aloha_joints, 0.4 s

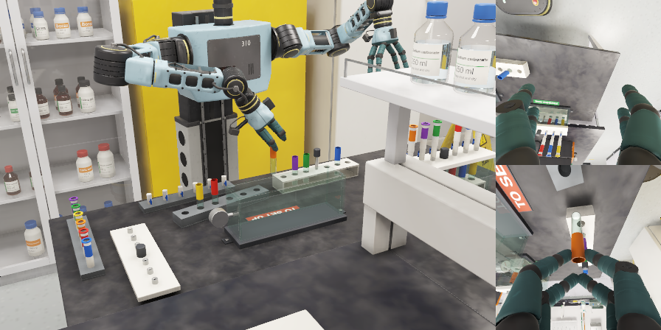R joints 100 53 -107 123 99 -45 -103, 409 -46 159, 9 56 -82, -98 21 4, 12, tips 19 -14 131, 19 14 131, -19 6 128, -19 -6 128. L joints 127 107 -94 121 93 -108 -75, 340 461 293, 26 0 -97, 0 100 0, 112, tips 19 66 131, 19 -66 131, -19 -66 131, -19 66 131. Torso joints 686. Base. Camera 1462 -810 615, -78 49 -38, 54 84 -3
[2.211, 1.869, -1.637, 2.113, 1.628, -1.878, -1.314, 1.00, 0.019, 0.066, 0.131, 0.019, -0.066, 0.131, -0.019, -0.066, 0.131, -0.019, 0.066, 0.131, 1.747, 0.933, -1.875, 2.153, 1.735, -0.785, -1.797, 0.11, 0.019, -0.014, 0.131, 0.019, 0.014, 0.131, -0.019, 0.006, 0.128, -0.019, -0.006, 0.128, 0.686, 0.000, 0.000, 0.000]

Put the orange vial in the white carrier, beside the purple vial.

[2.210, 1.873, -1.640, 2.116, 1.627, -1.875, -1.314, 1.00, 0.019, 0.066, 0.131, 0.019, -0.066, 0.131, -0.019, -0.066, 0.131, -0.019, 0.066, 0.131, 1.736, 0.794, -1.891, 2.119, 1.652, -0.724, -1.663, 0.00, 0.019, -0.004, 0.127, 0.019, -0.003, 0.124, -0.019, 0.001, 0.125, -0.019, -0.001, 0.125, 0.688, 0.000, 0.000, 0.000]
